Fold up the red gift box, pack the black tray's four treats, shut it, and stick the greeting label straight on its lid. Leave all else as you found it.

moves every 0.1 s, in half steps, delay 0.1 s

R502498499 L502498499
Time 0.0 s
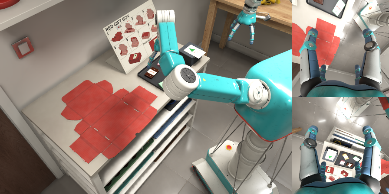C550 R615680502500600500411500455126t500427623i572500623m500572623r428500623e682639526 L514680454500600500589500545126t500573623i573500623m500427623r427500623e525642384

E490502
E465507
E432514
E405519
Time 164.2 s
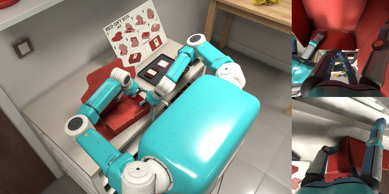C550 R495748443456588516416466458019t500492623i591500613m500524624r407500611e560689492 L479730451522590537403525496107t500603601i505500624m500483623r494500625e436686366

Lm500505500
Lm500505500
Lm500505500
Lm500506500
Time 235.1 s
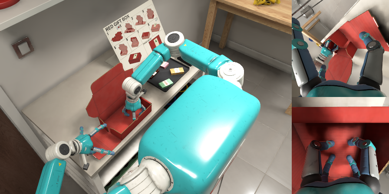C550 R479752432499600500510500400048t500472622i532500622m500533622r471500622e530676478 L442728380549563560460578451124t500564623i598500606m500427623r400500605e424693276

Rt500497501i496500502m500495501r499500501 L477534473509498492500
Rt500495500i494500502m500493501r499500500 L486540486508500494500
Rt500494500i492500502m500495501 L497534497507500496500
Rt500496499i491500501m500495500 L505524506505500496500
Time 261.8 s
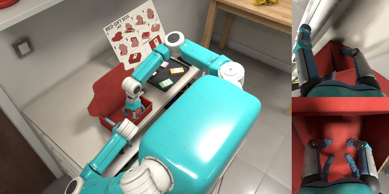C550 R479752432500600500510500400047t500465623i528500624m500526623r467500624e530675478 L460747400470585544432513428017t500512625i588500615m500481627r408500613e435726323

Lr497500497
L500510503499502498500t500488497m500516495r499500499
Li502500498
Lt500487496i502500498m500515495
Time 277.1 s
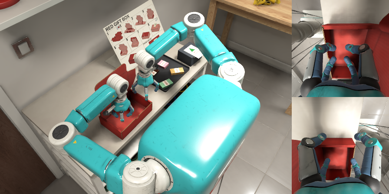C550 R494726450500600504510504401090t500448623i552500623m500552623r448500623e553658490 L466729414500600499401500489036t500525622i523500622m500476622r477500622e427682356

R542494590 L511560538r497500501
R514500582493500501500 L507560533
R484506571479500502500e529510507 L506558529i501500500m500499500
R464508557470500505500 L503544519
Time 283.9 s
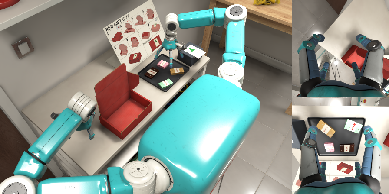C550 R526717503500600499400499490126t500427623i573500623m500573623r427500623e597651492 L431693375470593524428462559100t500557623i557500623m500443623r443500623e415657299

hold
hold
L502500499
hold
hold
R502498499
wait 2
Lt500509499i508500499m500492499r492500499
Lt500526494i526500494m500475494r475500494
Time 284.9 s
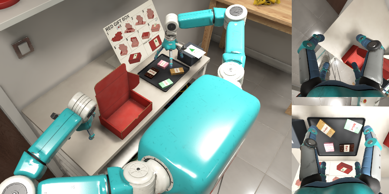C550 R526717503499600499400499490126t500427623i573500623m500573623r427500623e597651492 L431694375470593524428462558100t500557623i557500623m500443623r443500623e415658299

Lt500538485i539500484m500461484r461500484
Lt500537478i536500480m500463480r463500480
Li526500480m500474480r474500480
Lt500511489
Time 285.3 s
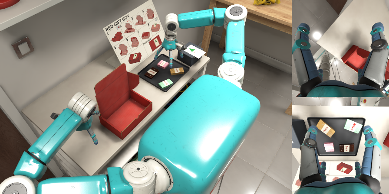C550 R526717503500600499400499490126t500427623i573500623m500573623r427500623e597651492 L431694375470593524428462558126t500594610i592500611m500408611r408500611e415658299

hold
hold
R471516506500498500500t500504500i495500500m500495500r504500500
R442536515t500512500i488500500m500487500r512500500
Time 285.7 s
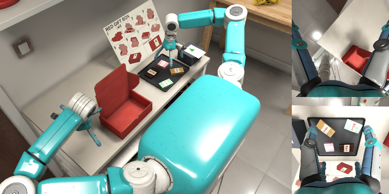C550 R526717503499600499400499490126t500427623i573500623m500573623r427500623e597651492 L431694375470593524428462558126t500604600i604500600m500398603r398500602e415658299

R430544520500496500500i488500500m500488500 L500498500
R430542520t500510500i490500500m500490500r510500500e427522510
R432542518501496502500t500506500i496500500r503500500
R438538516i497500500m500497500r504500500
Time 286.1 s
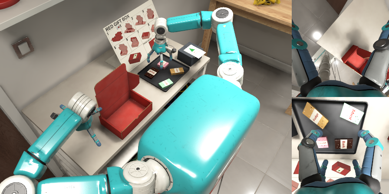C550 R512726507500600499401500488107t500440624i560500623m500560623r439500624e582656495 L431694375470593524428462558126t500604600i604500600m500398603r398500602e415658299

R461522510t500502501i487500501m500487501r512500501
R487504503t500497500i499500500m500499500r501500500
R502496499t500503500i491500500m500491500r508500500
Rt500501499i505500499m500505499r496500499
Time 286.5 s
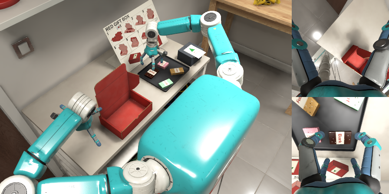C550 R503732509499600499401499486096t500443624i552500624m500552624r447500624e572661495 L431694375470593524428462558126t500605600i604500600m500398603r398500602e415658299

Rt500501499r497500499
R502498499500498500500
R502510499
R503534497
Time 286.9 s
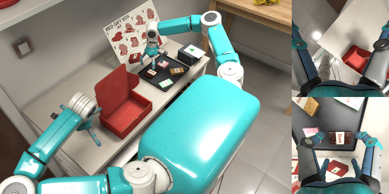C550 R503732509499600499401499486098t500444623i556500623m500555623r444500623e573661495 L431694375470593524428462558126t500605599i604500600m500398603r398500602e415658299

R503552497
R503556497
R502548499
R502536499
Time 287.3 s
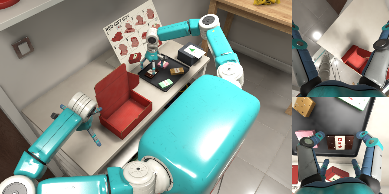C550 R503740509499600499401499485100t500443623i556500623m500556623r444500623e572666496 L431694375470593524428462558126t500605599i604500600m500398603r398500602e415658299

R502528499
R502526499e494508500
R502520499
hold
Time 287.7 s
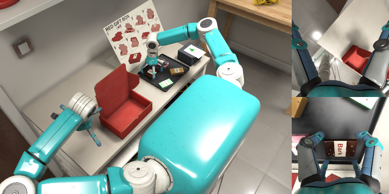C550 R504750509499600499401499486100t500443623i557500623m500556623r444500623e570669496 L431694375470593524428462558126t500605599i604500600m500398603r398500602e415658299

hold
hold
Rt500507500i495500500m500494500r505500500
hold
Ri495500500m500494500r505500500
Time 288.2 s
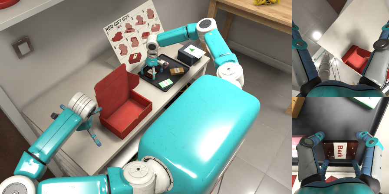C550 R503751509499600499401499485097t500445623i556500623m500556623r444500623e570669496 L431694375470593524428462558126t500605599i604500600m500398603r398500602e415658299

Ri495500500m500494500r505500500
Ri495500500m500495500r505500500
Ri495500500m500494500r505500500
Rt500502500i495500500m500495500r505500500
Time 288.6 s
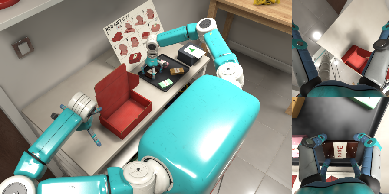C550 R503751509499600499401499485084t500450623i549500623m500548623r451500623e570669496 L431694375470593524428462558126t500605599i604500600m500398603r398500602e415658299

Rt500503500i495500500m500495500r505500500
Rt500503500i495500500m500495500r505500500
Rt500504500i499500500m500500501r505500500
Rt500505500i501500500m500501500r505500500
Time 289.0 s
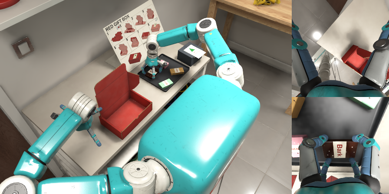C550 R503751509499600499401499485077t500453623i545500623m500544623r456500623e570669496 L431694375470593524428462558126t500605599i604500600m500398603r397500602e415658299

Rt500501500i499500500m500499500r501500500
Rt500503500i492500500m500491499r506500500
Rt500508499i485500498m500485498r512500498
Rt500511499i482500497m500482497r517500497
Rm500484497
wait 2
R502470499
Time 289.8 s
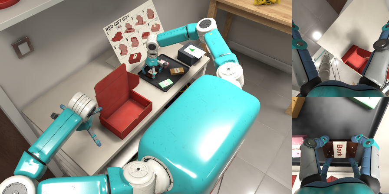C550 R504751509499600499401499486072t500456623i544500623m500541623r459500623e570669496 L431694375470593524428462558126t500605599i604500600m500398603r397500602e415658299

R502442499
R502430487
R505432472
R507446444500502500500
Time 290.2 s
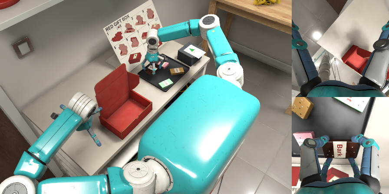C550 R504740507499600499401499486072t500456623i544500623m500541623r459500623e572665496 L431694375470593524428462558126t500605599i604500600m500398602r397500602e415658299

R511464417
R512474403500502500500e510472497
R514478399500504500500
R514480399
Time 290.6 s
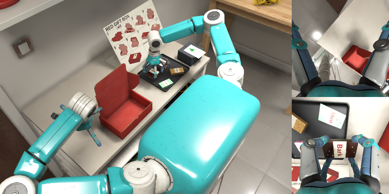C550 R506732489499600500401499487072t500456623i544500623m500541623r459500623e575659495 L431694375470593524428462558126t500605599i604500600m500398602r397500602e415658299

R513480400499502498500
R504482400499502498500
R493484399
R475486403
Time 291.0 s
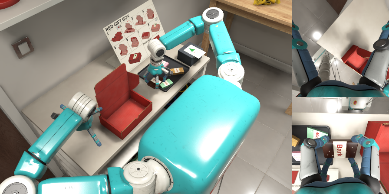C550 R507729467499600500401499489072t500456623i544500623m500541623r459500623e573655495 L431694375470593524428462558126t500605599i604500600m500398602r397500602e415658299

R459488409500502500500
R445494416e408496475
R434496422
R431498425
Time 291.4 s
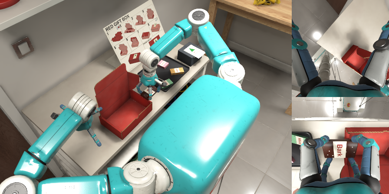C550 R499727450499600500401499490072t500456623i544500623m500541623r459500623e556655491 L431694375470593524428462558126t500605599i604500600m500398602r397500601e415658299

R431498428
R431498428
R429498426
R429498426e422504435
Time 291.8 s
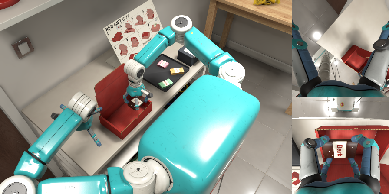C550 R481727431500600500401500490072t500456623i544500623m500541623r459500623e535657481 L431694375470593524428462558126t500605599i604500600m500398602r397500601e415658299

R432502432
R446524449m501485497r515501497
R464548467m501485497r515501497
R481560487m501485497r515501497
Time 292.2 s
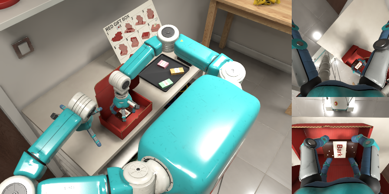C550 R468732418500600500400500490072t500456623i544500623m500541623r459500623e520660468 L431694375470593524428462558126t500605599i604500600m500398602r397500601e415658299

R492562499m501485497r515501497
R495560504m501485497r515501497
R498556504m502485497r515501497
R498542501m502485497r515501497e494524492
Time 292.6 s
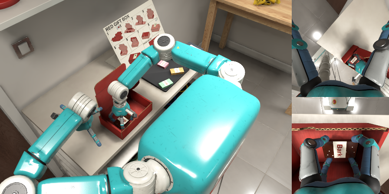C550 R465746418499600500401499490072t500456623i544500623m500541623r459500623e517669464 L431694375470593524428462558126t500605599i604500600m500398602r397500601e415658299

R500526500m502485497r515501497e496512495 Le502494499
R502510499m502485497r515501497
Rm502485497r515501497
Rm502485497r515501497
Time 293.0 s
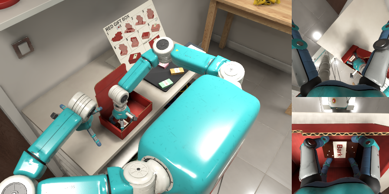C550 R465751418499600500401499490072t500456623i543500623m500541623r459500623e517673464 L431693375470593524428462558126t500605599i604500600m500398602r397500601e415657299

Rm502485497r515501497
Rt500507499i488501499m501489498r511501498
Rt500503500i496500500m500496500r504500500
Rt500499500i501500500m500501500r499500500
Rt500498500i502500500m500502500r498500500
Rt500497500i503500500m500503500r497500500
Rt500496500i504500500m500504500r496500500
Rt500489500i511500500m500512500r487500500
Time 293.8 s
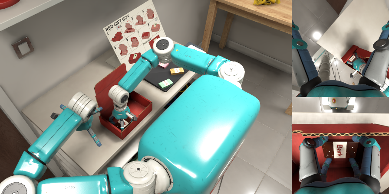C550 R465751418499600500401499490079t500453623i547500623m500545623r456500623e517673464 L431694375470593524428462558126t500605599i604500600m500397602r396500601e415657299

R502498499t500492500i508500500r489500500
Rt500496500m500507500r493500500
hold
R502494499
R502476499
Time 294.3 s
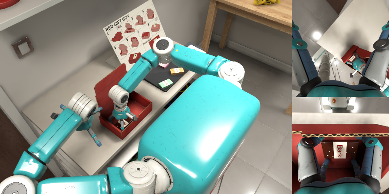C550 R465751418499600500401499490097t500445623i555500623m500555623r446500623e517673464 L431694375470593524428462558126t500605599i604500600m500397602r396500601e415657299

R502454499
R503436497
R509424498
R519420504
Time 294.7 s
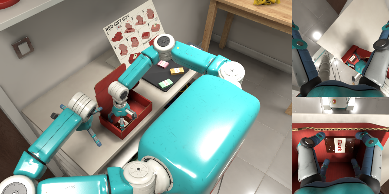C550 R465745418499600500401499490096t500445623i555500623m500555623r446500623e517668465 L431694375470593524428462558126t500605599i604500600m500397602r396500600e415657299

R534428518e529448528
R555454543
R570482564
R576496574
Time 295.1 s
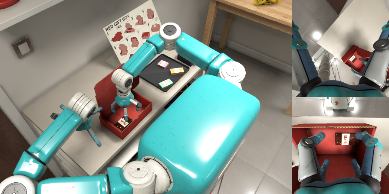C550 R473729423499600500401499490096t500445623i555500623m500555623r446500623e524658472 L431694375470593524428462558126t500605599i604500600m500397602r396500600e415657299

R576498577
R576496574
R576496574e593488547
R575496576e599488542
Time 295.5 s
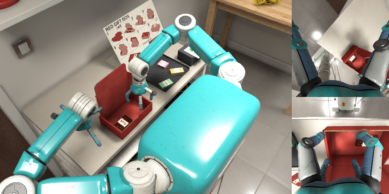C550 R489728440499600500401499490096t500445623i555500623m500555623r446500623e543657486 L431694375470593524428462558126t500605599i604500600m500397602r396500600e415657299

R573496577500498500500e598492532
R565498583500496500500
R555498590502492499500
R542498596502488499500
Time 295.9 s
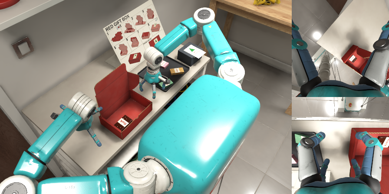C550 R505728457499600499401498489096t500445623i555500623m500555623r446500623e565655493 L431694375470593524428462558126t500605599i604500600m500397601r396500600e415657299

R532498599500486500500
R521498603500484500500
R517500604500484500500
R515500605502482499500e526500499
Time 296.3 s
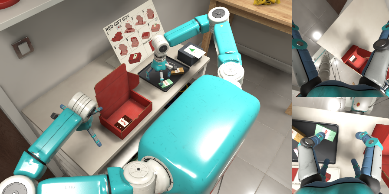C550 R512728479499600499402499478096t500445623i555500623m500555623r446500623e581655495 L431694375470593524428462558126t500605599i604500600m500397601r396500600e415657299

R515500605502482499500
R514498603501482502500
R517498604501482502500
R517498604501480502500
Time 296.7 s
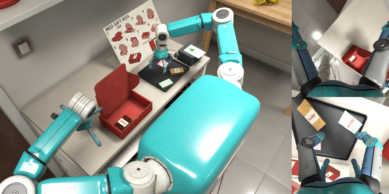C550 R516729503499600499406499466096t500445623i555500623m500555623r446500623e585657495 L431694375470593524428462558126t500605599i604500600m500397601r396500600e415657299

R516500599500482500500
R520506580502488499500
R521508556503492500500e496504501
R513504528
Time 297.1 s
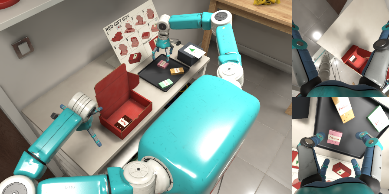C550 R519730524500600499411499455096t500445623i555500623m500555623r446500623e584660496 L431694375470593524428462558126t500605599i604500600m500397601r396500600e415657299

R505498509
hold
hold
R500510497500516500500t500505500i495500500m500496500r504500500
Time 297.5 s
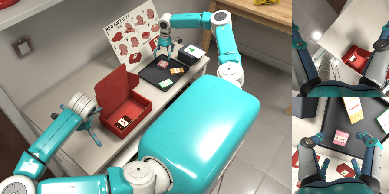C550 R521731528499600500412499453096t500445623i555500623m500555623r446500623e584660496 L431694375470593524428462558126t500605599i604500600m500397601r396500600e415657299

R500522497500532500500t500506500m500495500
R502526499500538500500i495500500m500495500r505500500
R500524500500538500500i495500500m500495500r505500500
R502524499500538500500m500496500
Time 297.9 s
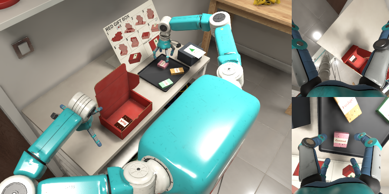C550 R521736528499600500403499474086t500451623i550500623m500550623r450500623e584662496 L431694375470593524428462558126t500605599i604500600m500396601r396500600e415657299

R500526497500538500500t500501500r503500500
R499526498500536500500t500502500
R500526500500534500500i494500500m500494500r506500500
R503528500500526500500t500510499i483500498m500483498r517500498
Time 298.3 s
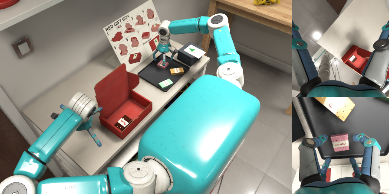C550 R521742527500600500400500502082t500452623i547500623m500547623r453500623e582664496 L431694375470593524428462558126t500605599i604500600m500396601r396500600e415657299

R502532499500516500500t500502500i496500500m500496500r504500500
R499532498498508501500t500499500i505500500m500505500r495500500
R502528499
R502514499
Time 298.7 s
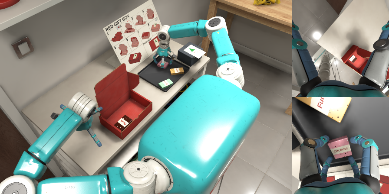C550 R521750527499600499401500514074t500455623i542500623m500542623r458500623e581668497 L431694375470593524428462558126t500605599i604500600m500396601r396500600e415657299

R502502499
Re496494501
hold
hold
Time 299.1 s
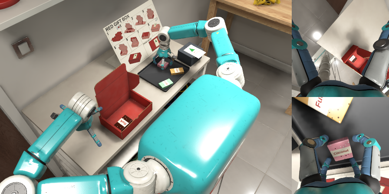C550 R521751528499600499401499513079t500454623i546500623m500546623r454500623e580669497 L431693375470593524428462558126t500605599i604500600m500396601r396500600e415657299

Rt500504500i495500500m500496500r504500500
Rt500505500m500495500r505500500
Rt500505500i495500500m500495500r505500500
Rt500505500i495500500m500495500r505500500
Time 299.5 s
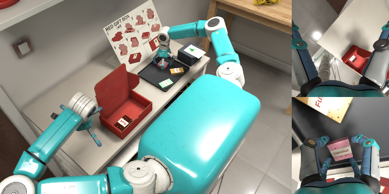C550 R521751527499600499401499513072t500458623i543500623m500543623r457500623e580669497 L431694375470593524428462558126t500605599i604500600m500396600r396500600e415656299

Rt500505500i495500500m500495500r505500500
Rt500505500i495500500m500495500r505500500
Rt500505500i495500500m500495500r505500500
Rt500505500i496500500m500495500r505500500
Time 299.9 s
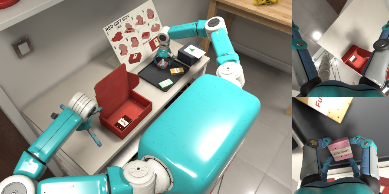C550 R521751527499600499401499513062t500463623i537500623m500538623r462500623e580669497 L431694375470593524428462558126t500605599i604500600m500396600r396500600e415656299

Rt500500499i495500500m500501500r505500500
Rt500499500m500501500r505500500
Ri496500500r505500500
Rt500501500i499500500m500498500r502500500
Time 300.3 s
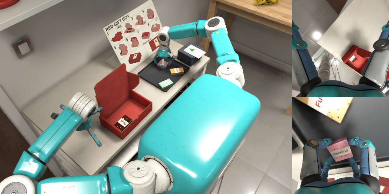C550 R521751527499600499401499513061t500464623i534500623m500538623r467500623e580669497 L431694375470593524428462558126t500605599i604500600m500396600r396500600e415656299

Rt500506499i493500499m500492499r507500498
Rt500510498i487500497m500486497r513500496
Rt500511497i484500495m500484496r516500495
Rt500509497
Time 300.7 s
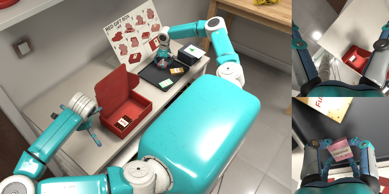C550 R521751528499600499401499513056t500466623i532500623m500535623r469500623e580669497 L431694375470593524428462558126t500605599i604500600m500396600r396500600e415656299

hold
hold
R502468499
R500440497
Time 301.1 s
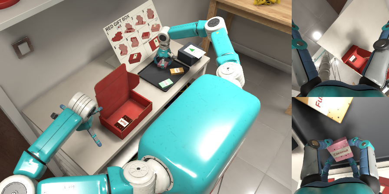C550 R521750527499600499401500513055t500467622i532500623m500535623r469500623e580669497 L431694375470593524428462558126t500605599i604500600m500396600r396500600e415656299

R497428484
R497432466500496500500
R491448437500494500500
R486470409500492500500
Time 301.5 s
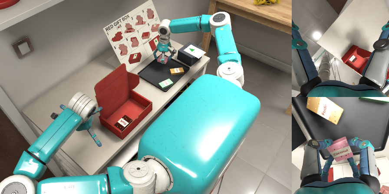C550 R520736522499600499401499512055t500467622i532500623m500535623r469500623e584662496 L431694375470593524428462558126t500605599i604500600m500396600r396500600e415656299

R484482398500490500500e509476495
R485484395500490500500
R485484395499490498500
R485484395500490500500
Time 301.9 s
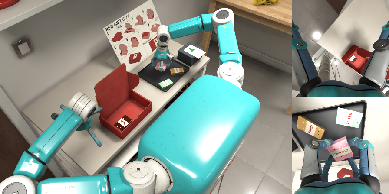C550 R516732500499600500400499504055t500467622i532500623m500535623r469500623e586657495 L431694375470593524428462558126t500605599i604500600m500396600r396500600e415657299

R485484395500490500500
R482484395500490500500
R479486395500490500500e453488498
R477486396499490498500
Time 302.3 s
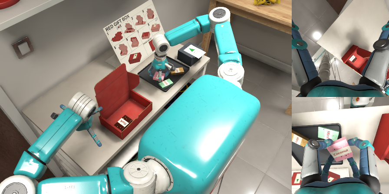C550 R512730477499600500400499497055t500467622i532500623m500535623r469500623e581655495 L431694375470593524428462558126t500605599i604500600m500396600r396500600e415657299

R467488399499492498500
R454490405498494501500
R440494414498496501500
R431496422500498500500e400500472
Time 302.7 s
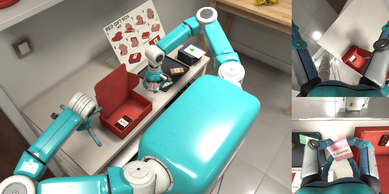C550 R503728456499600500400499491055t500467622i532500623m500535623r469500623e565654493 L431694375470593524428462558126t500605599i604500600m500396600r396500600e415657299

R424496426500498500500
R423500431
R435520445
R451540460
